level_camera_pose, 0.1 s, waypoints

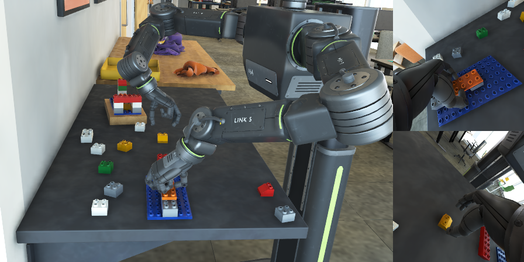R -77 401 1149, 0 100 0, 99 0 11, 51, tips 13 7 105, 20 71 105, 5 72 105, -9 34 55, -19 34 49. L -37 436 783, 8 96 28, 98 -12 16, 16, tips 14 -18 91, 15 -58 92, 5 -37 56, -8 -35 50, -18 -34 45. Base. Camera 465, 2 35 94, 100 -7 0
R481600537500600500599500511051t500500500i500500500m500500500r500500500l500500500 L491609446508596528598488516016t500500500i500500500m500500500r500500500l500500500 B500500500

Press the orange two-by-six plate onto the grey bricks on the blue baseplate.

R481600537500600500599500511052r500500499l501500499 L491610445507596528598488516001t499498498i501505498m500499499r499500499l501499500
